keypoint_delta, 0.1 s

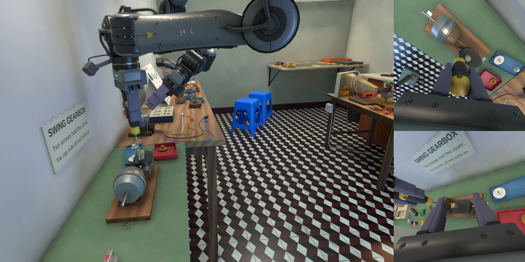R -157 183 774, -67 55 -50, -25 46 85, 52. L -180 176 618, 1 100 1, -52 0 85, 30. Base. Camera 409, -2 35 94, 100 4 0

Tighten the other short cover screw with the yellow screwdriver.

R499505502514490483494485478 L500500499509500470491500534 B500500500
